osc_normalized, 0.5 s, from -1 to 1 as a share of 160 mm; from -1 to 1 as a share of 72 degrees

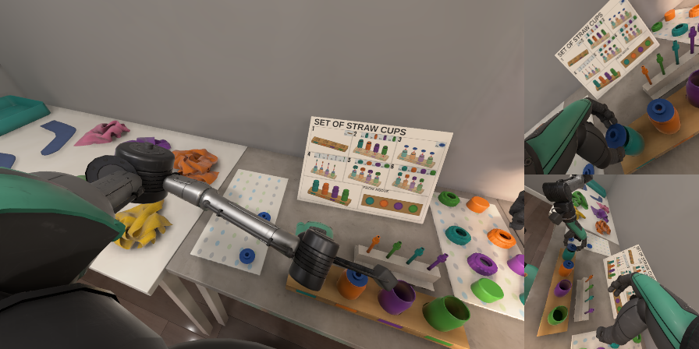R 433 -272 323, 3 0 -100, 38 92 1, 65, tips 15 7 125, 24 87 126, 7 86 125, -10 40 66, -21 39 60. L 342 38 130, 1 0 -100, -99 -13 -1, 40, tips 15 -15 125, 24 -70 126, 6 -71 125, -10 -41 59, -21 -40 53. Base. Head 28 42. Camera 80 39 614, 64 34 -69, 46 -89 -1

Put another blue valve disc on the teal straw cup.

[0.000, 0.000, 0.000, 0.000, 0.000, 0.000, -0.35, 0.000, 0.000, 0.000, 0.000, 0.000, 0.000, 0.000, 0.000, 0.000, 0.000, 0.000, 0.000, 0.000, 0.000, 0.000, 0.003, 0.000, -0.074, 0.000, 0.000, 0.000, 0.48, 0.000, 0.000, 0.000, 0.000, 0.000, 0.000, 0.000, 0.000, 0.000, 0.000, 0.000, 0.000, 0.000, 0.000, 0.000, 0.000, 0.000, 0.000, 0.000, 0.000]
